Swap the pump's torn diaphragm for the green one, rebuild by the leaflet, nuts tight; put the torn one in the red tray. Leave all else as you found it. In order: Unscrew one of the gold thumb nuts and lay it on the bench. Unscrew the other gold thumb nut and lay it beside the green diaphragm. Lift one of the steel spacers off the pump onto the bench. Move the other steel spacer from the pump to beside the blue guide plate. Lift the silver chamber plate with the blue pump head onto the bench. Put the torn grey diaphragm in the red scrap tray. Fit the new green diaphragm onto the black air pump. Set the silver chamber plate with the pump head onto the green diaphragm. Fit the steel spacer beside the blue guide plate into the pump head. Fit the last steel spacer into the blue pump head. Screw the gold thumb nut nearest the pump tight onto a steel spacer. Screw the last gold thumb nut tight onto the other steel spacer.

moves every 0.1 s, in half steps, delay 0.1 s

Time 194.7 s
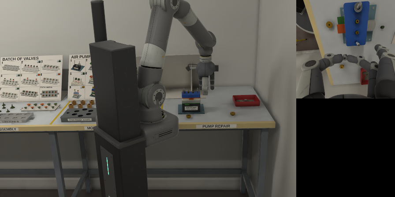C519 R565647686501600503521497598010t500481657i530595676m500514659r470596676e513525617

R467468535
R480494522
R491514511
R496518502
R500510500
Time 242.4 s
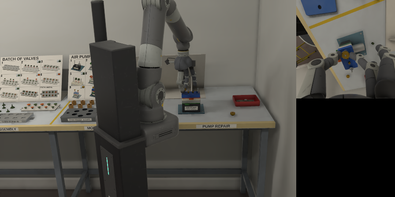C519 R540645694500600499559501581020t500477675i530596675m500520677r470596676e506524617

R500498500500596500500
R500498500500596500500
R500498500500596500500
R500498500500596500500
R500498500500596500500
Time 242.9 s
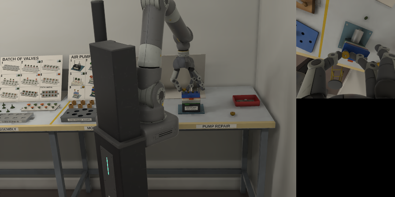C519 R540645694499600500600501502020t500477675i530595676m500520678r470595676e505524617

R500498500500596500500
R500498500498596500500
R500498500498596498500
R500500500500596498500
R498500498500596500500
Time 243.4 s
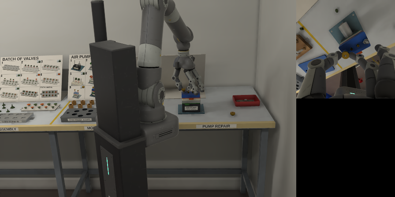C519 R540645694500600499562499422020t500477675i530595676m500520678r470595676e504524618

R498498498500596500500
R500500500500578500500
R500500500500540500500
hold
R496500500500502500500
